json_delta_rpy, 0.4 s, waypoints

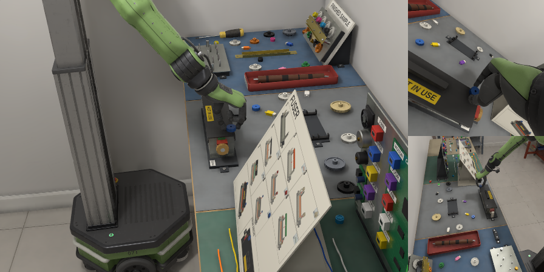R 362 -596 98, 0 1 -100, 100 -5 0, 12, tips 15 27 124, 15 65 126, 6 43 74, -10 40 66. Base. Camera 176 -1815 843, 8 84 -53, 99 -13 -6

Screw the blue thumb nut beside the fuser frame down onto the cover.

{"arm": {"position": {"x": 0.1, "y": 0.0, "z": 0.0}, "grip": 0.00, "thumb": {"thumb_x": 1.1, "thumb_y": 11.1, "thumb_z": -2.9}, "index": {"index_x": 1.5, "index_y": -10.9, "index_z": -3.5}, "middle": {"middle_x": -0.1, "middle_y": 0.2, "middle_z": -2.7}, "ring": {"ring_x": 0.0, "ring_y": 0.0, "ring_z": -3.0}}}
